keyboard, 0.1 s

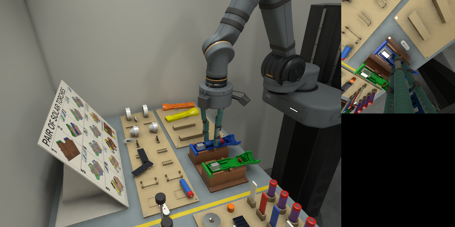R 120 449 629, -1 100 0, -30 0 96, 27. Base. Camera 1324, -3 48 88, 100 6 0

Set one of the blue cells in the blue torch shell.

> z10
